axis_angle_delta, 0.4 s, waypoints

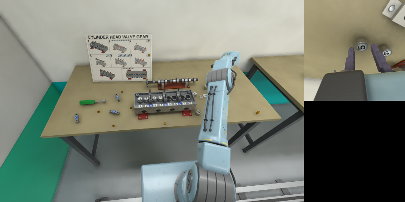R 680 -351 39, 0 0 -100, -55 83 0, 36. Base. Camera 17 178 672, 64 -5 -76, -8 -100 0

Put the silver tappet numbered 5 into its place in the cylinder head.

position: -0.1 0.2 -0.9; rotation: 0.27 0.17 0.95 0.3; gripper: 2.0
